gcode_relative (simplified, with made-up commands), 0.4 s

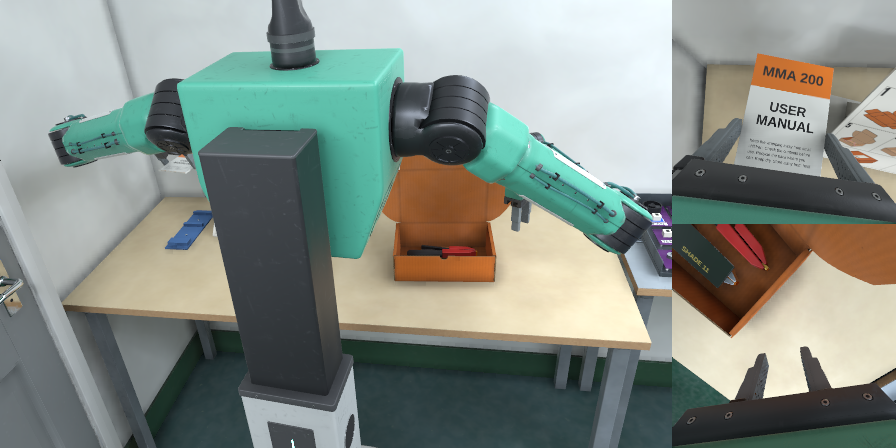R 549 -374 153, 0 0 -100, 90 -44 0, 41. L 642 684 237, 46 -2 -89, -8 -100 -2, 104. Base. Camera -790 -344 925, 82 29 -50, 29 -95 -9

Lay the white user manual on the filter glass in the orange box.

T2 G91 G1 X-10.2 Y-49.0 Z87.2 A0.0 B0.5 C-10.2 S101.0
